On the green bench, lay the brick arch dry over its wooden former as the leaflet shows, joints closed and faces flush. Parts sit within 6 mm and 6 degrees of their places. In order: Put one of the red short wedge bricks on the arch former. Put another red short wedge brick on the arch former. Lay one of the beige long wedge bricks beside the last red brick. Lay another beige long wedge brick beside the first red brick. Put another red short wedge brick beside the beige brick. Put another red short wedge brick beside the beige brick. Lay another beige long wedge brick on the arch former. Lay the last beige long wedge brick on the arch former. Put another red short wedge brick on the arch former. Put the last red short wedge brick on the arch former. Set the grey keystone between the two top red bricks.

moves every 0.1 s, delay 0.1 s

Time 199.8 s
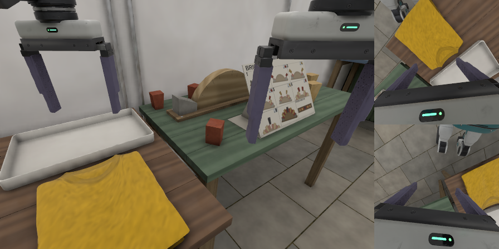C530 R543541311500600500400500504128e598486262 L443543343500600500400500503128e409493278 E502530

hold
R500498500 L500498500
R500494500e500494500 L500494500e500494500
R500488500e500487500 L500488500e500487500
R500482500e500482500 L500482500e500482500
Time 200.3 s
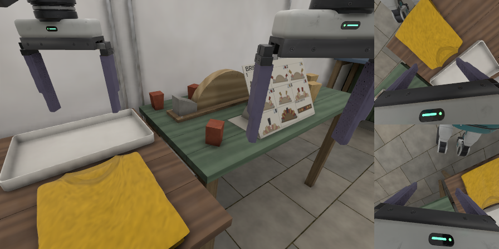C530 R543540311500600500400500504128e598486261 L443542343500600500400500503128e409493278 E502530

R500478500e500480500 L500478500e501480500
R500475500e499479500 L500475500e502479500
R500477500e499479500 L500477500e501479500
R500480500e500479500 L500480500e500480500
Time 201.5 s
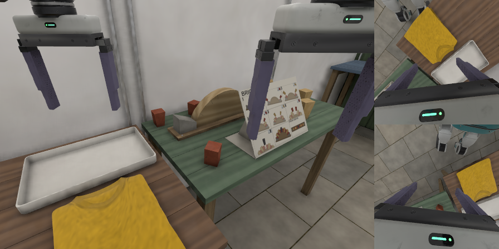C530 R543539311500600500400500504128e597486261 L443541343500600500400500503128e410492278 E502530

R500480500e500480500 L500480500e500480500
R500481500e501480500 L500481500e499480500
R500481500e501480500 L500481500e499480500
R500482500e501480500 L500482500e499480500
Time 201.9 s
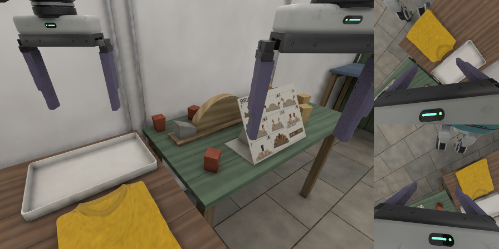C530 R543539311500600500400500504128e597486261 L443541343500600500400500504128e409492278 E502530

R500486500e502482500 L500486500e498481500
R500493500e501489500 L500493500e498489500
hold
hold
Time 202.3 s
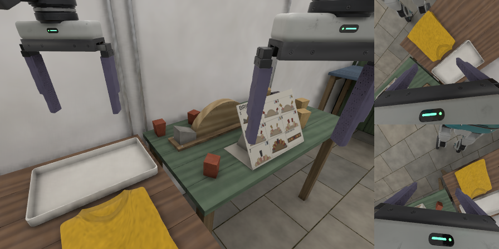C530 R543541311500600500400500504128e598486262 L443543343500600500400500503128e409493278 E502530

hold
R500498500
L500499500
E499507
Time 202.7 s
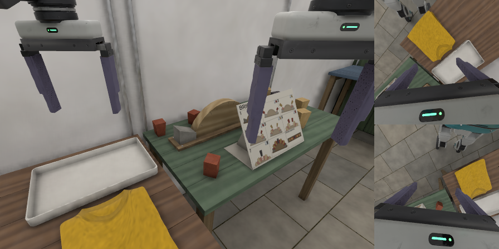C530 R543540311500600500400500504128e598486261 L443543343500600500400500503128e409493278 E502530

R500500500 E497528
E494554
E492571
E492566
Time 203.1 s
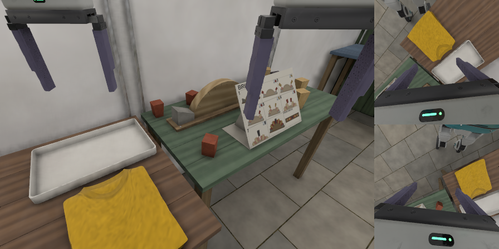C540 R541537314500600500400500502128e597482265 L441539344500600500400500502128e408489278 E501540

hold
hold
hold
hold
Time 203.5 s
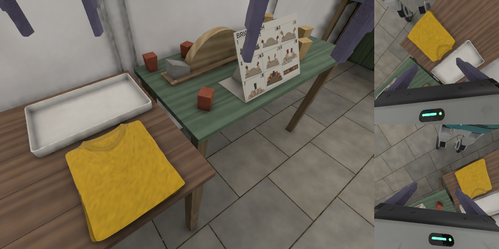C549 R540534316500600500400500500128e596479269 L439536345500600500400500500128e407486279 E500549

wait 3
B499500498
B494500491
B485500478
B475501464
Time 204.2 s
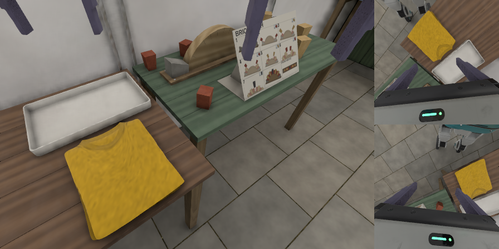C549 R540534316500600500400500500128e597479266 L439536345500600500400500500128e408486278 E500549

R502499497 L502498498 B467502452
B461502442
L501500500 B456502434
B452503428
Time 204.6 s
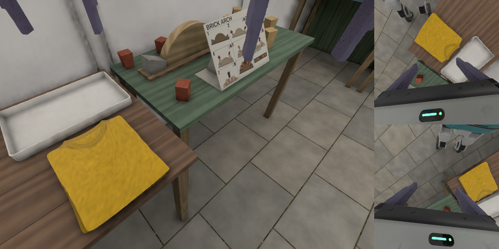C549 R540534316500600500400500500128e598479263 L440536345500600500400500500128e409486279 E500549

R501499499 L501499499 B450504426
B451503427
B453503430
B457503436
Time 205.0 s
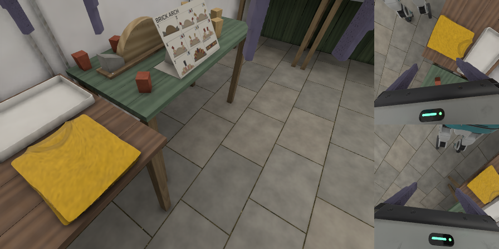C549 R540534316500600500400500500128e598479264 L440536345500600500400500500128e409486279 E500549

B463502445
R498500500 B471501456
L498501501 B479501468
B488501482
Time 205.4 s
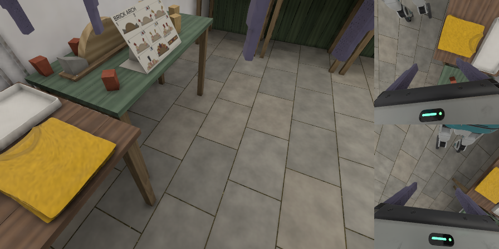C549 R540534316500600500400500500128e597479267 L440536345500600500400500500128e408486280 E500549

L498501501 B497500494
R498501502 L498501501 B505500498
B511500497
B516500494
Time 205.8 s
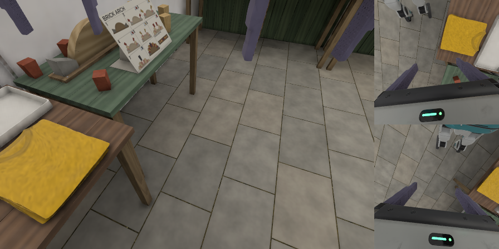C549 R540534316500600500400500500128e597479270 L439536345500600500400500500128e407486280 E500549

B521499492
B526499490
B531500488
B537500485
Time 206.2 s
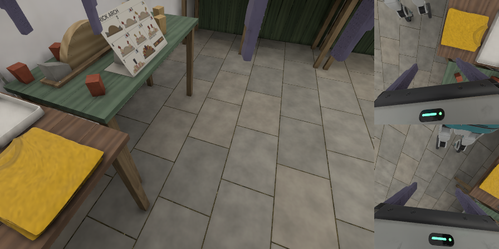C549 R540534316500600500400500500128e597479270 L439536345500600500400500500128e407486282 E500549

R500500501 B542499484
B546499482
B551499480
B555499479
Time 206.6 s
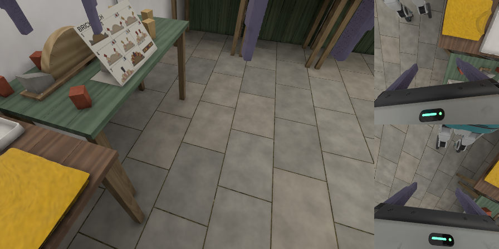C549 R540534317500600500400500500128e597479271 L439536345500600500400500500128e408486283 E500549

B558499478
L501500501 B561499476
B565499475
R501500500 B568498474
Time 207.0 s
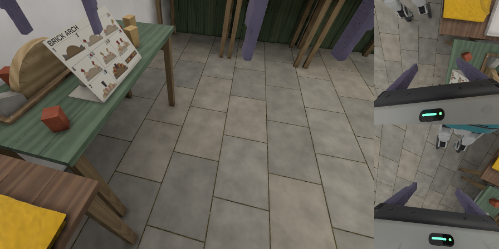C549 R540534317500600500400500500128e597479272 L439536345500600500400500500128e408486284 E500549

B569498474
B571498473
B572498472
B573498472
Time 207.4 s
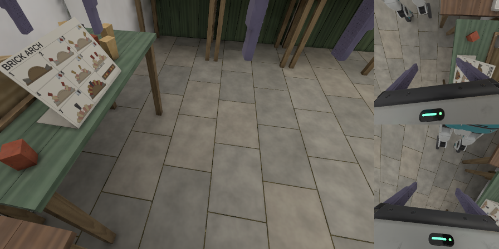C549 R540534316500600500400500500128e597479272 L439536345500600500400500500128e408486284 E500549

B573498472
B573498472
B573498472
B572499472
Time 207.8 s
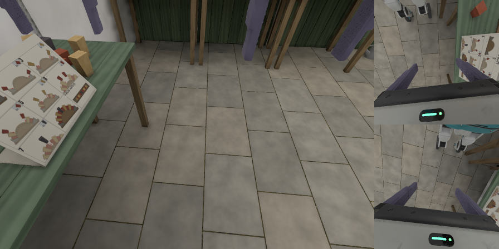C549 R540534316500600500400500500128e597479272 L439536345500600500400500500128e408486284 E500549

B570499473
B568498474
B566498475
B564498476
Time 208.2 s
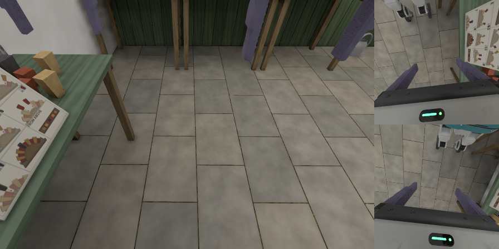C549 R540534316500600500400500500128e597479271 L439536345500600500400500500128e408486283 E500549

B560499477
B557499478
B553499479
B549499481
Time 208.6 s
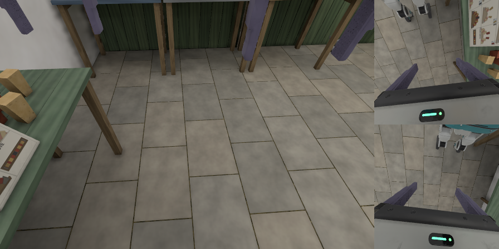C549 R540534316500600500400500500128e597479271 L439536345500600500400500500128e408486283 E500549

R500500500 L500500499 B544499483
L499500499 B540500485
B535500487
B529500489
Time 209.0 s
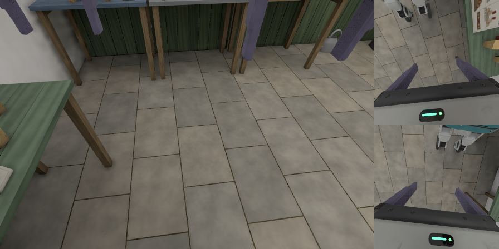C549 R540534316500600500400500500128e597479270 L439536345500600500400500500128e407486281 E500549

B524500491
B519500492
B513500495
B507500497
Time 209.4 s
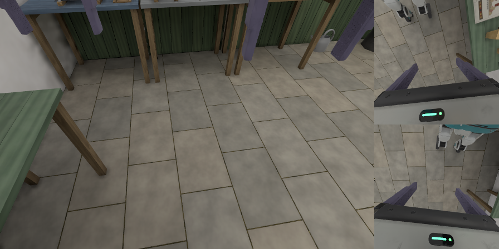C549 R540534316500600500400500500128e597479269 L439536345500600500400500500128e407486279 E500549

hold
hold
hold
hold
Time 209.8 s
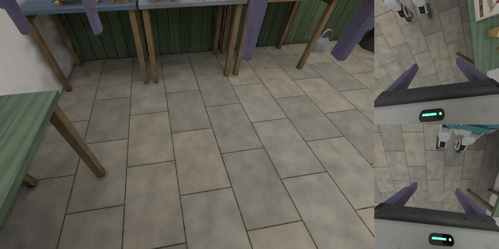C549 R540534316500600500400500500128e596479269 L439536345500600500400500500128e407486279 E500549

hold
B500500501
B501500505
B503500510
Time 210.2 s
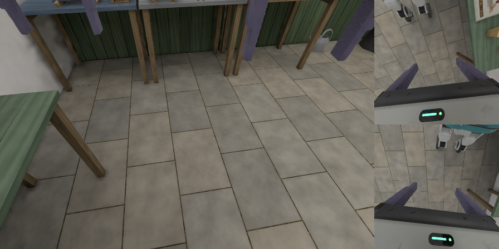C549 R540534316500600500400500500128e596479269 L439536345500600500400500500128e407486279 E500549

B505500517
B506500524
L499500500 B507500530
R499500500 B509500535
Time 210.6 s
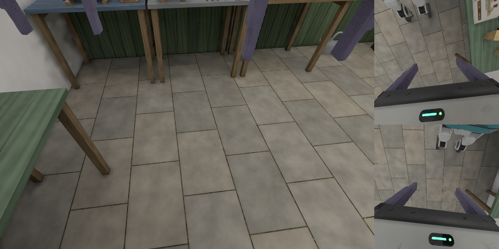C549 R540534316500600500400500500128e596479270 L439536345500600500400500500128e406486278 E500549

B510501541
B511501547
L499501500 B513501552
L499500499 B514500556
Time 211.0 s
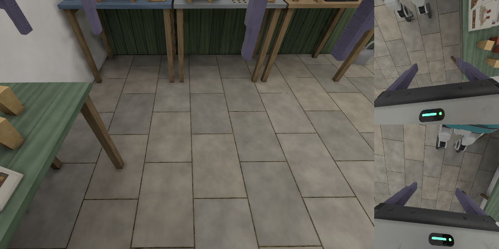C549 R540534317500600500400500500128e595479272 L439536345500600500400500500128e405486278 E500549

B515500561
R499500500 B516501566
L499500500 B518502569
B518501572
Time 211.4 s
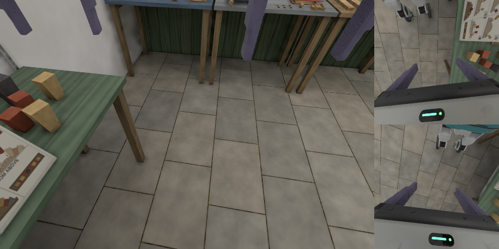C549 R540534317500600500400500500128e594479273 L439536344500600500400500500128e405486277 E500549

B519501576
B519501579
B520502581
B520502582
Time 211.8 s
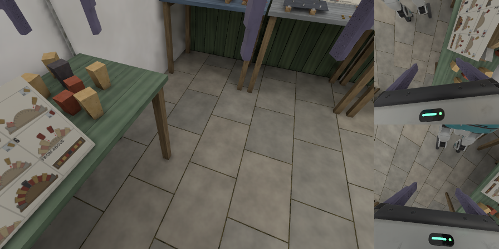C549 R540534317500600500400500500128e594479273 L439536345500600500400500500128e404486277 E500549

B521502583
R500500500 B521501584
B521501585
B521502584
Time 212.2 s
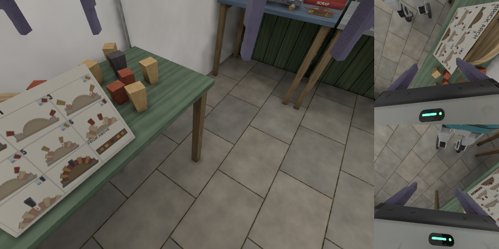C549 R540534317500600500400500500128e594479273 L439536345500600500400500500128e404486277 E500549

L499500499 B521502583
B520502582
B519501581
B519501579
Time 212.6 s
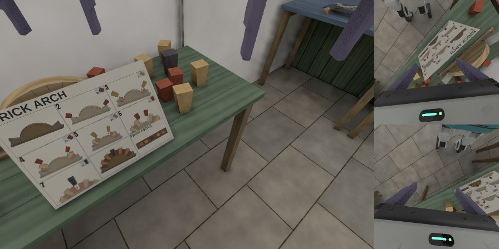C549 R540534317500600500400500500128e594479273 L439536344500600500400500500128e404486277 E500549

B519501576
B519501573
B517501570
B516501566
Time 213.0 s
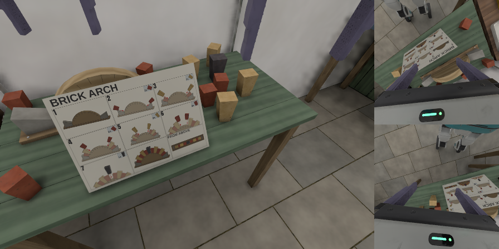C549 R540534317500600500400500500128e595479272 L439536344500600500400500500128e405486277 E500549

B515501561
L501500500 B514501557
R501500500 L501500501 B513501552
B512501547
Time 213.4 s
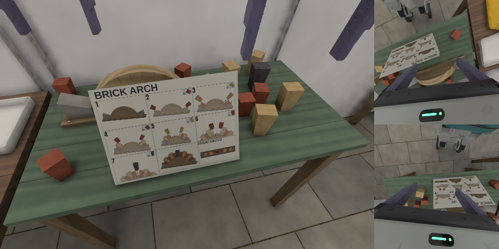C549 R540534317500600500400500500128e595479271 L439536344500600500400500500128e405486278 E500549

B511500541
B509500536
L501500500 B507500530
B506500524
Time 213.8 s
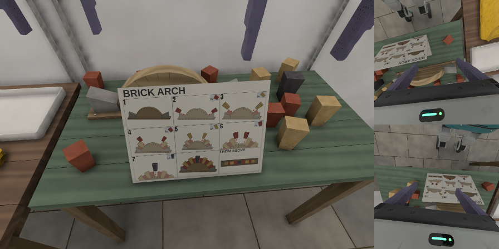C549 R540534317500600500400500500128e596479270 L439536345500600500400500500128e406486278 E500549

B504500518
R502500500 L502500500 B503500511
B501500505
hold
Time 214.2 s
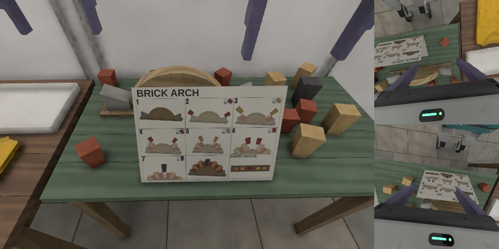C549 R540534317500600500400500500128e597479269 L439536345500600500400500500128e407486279 E500549

hold
hold
hold
hold
B506500499
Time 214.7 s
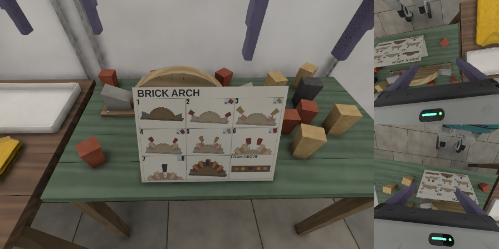C549 R540534317500600500400500500128e597479269 L439536345500600500400500500128e407486279 E500549

B519500498
B535500496
B548500495
B554500494
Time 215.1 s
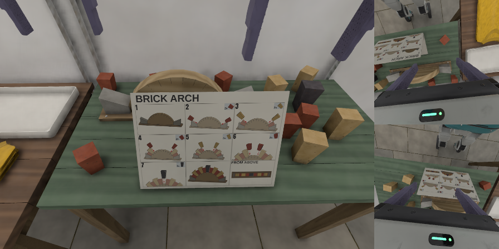C549 R540533317500600500400500500128e597480272 L439536345500600501400500500128e407486283 E500549

B555500494
B550499495
B541499496
B527500497
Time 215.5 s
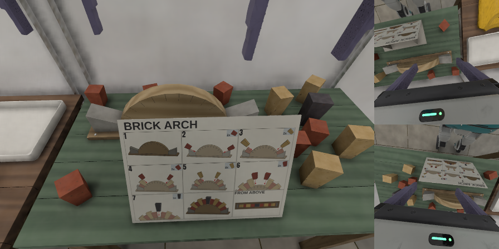C549 R540534316500600500400500500128e597479270 L439536345500600500400500500128e407486281 E500549

B512500498
B501500494
B497500484
B497500471
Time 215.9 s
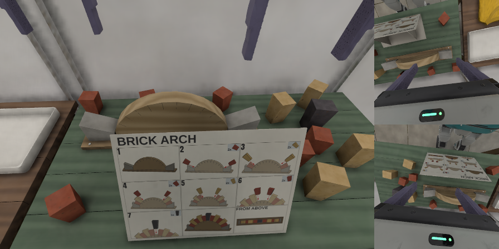C549 R540534317500600500400500500128e597479268 L439536345500600500400500500128e408486280 E500549

R502501501 L502501502 B498500458
B498500447
B498501439
L501499499 B497501432
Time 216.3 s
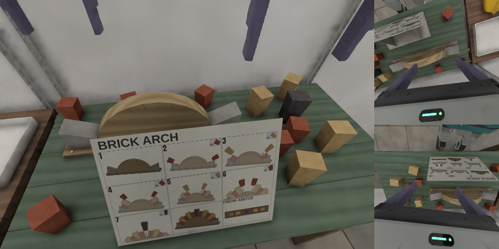C549 R540534316500600500400500500128e598480266 L440536345500600500400500500128e409486281 E500549

B497500427
B497500425
B497500425
L500500500 B497500427
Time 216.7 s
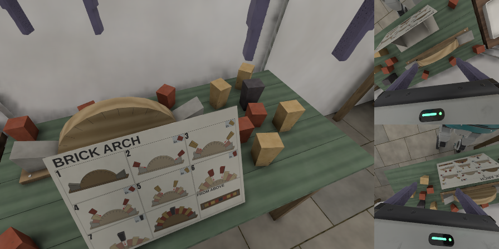C549 R540534316500600500400500500128e598480265 L440536345500600500400500500128e409486282 E500549

B497500432
B497500438
B497500446
B498500456
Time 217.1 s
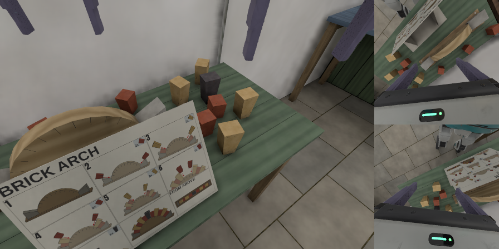C549 R540534316500600500400500500128e598480267 L440536345500600500400500500128e409486281 E500549

L499500500 B498500468
B499500481
R499500500 L498500500
L498500499
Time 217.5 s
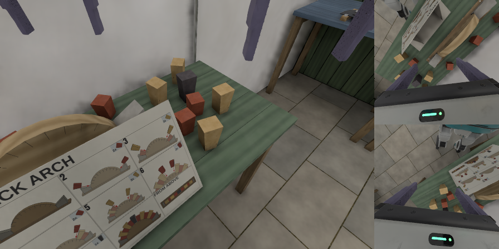C549 R540534316500600500400500500128e597480269 L440536345500600500400500500128e407486279 E500549

R498500501
L500500500
hold
hold
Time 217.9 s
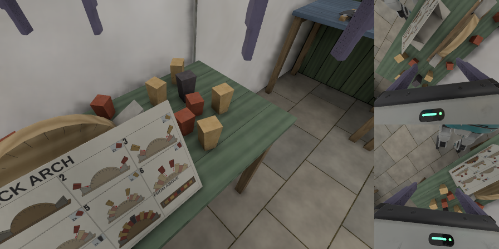C549 R540534317500600500400500500128e596479269 L439536345500600500400500500128e407486279 E500549

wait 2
E510501
E535501
E568500
E596500
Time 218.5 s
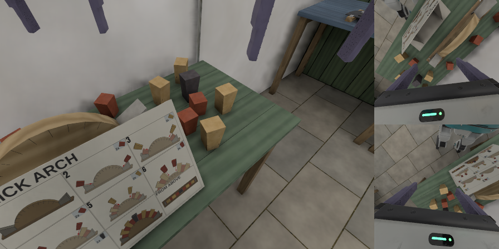C549 R547534313500600500400500508128e599479261 L448536349500600500400500508128e411486286 E504549

E608500
E600500
E573500
hold
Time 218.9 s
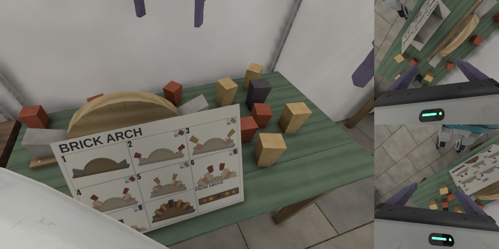C549 R577534286500600500413500549128e602479216 L503536360500600500413500549128e442486319 E529549

hold
hold
hold
hold
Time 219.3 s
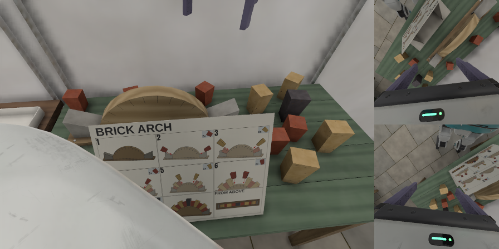C549 R582534278500600500418500557128e600479207 L515536359500600500418500557128e451486324 E535549

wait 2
L493502504501495499460
L486505508502489499460
L480508512502484499460
L477511514502482499500
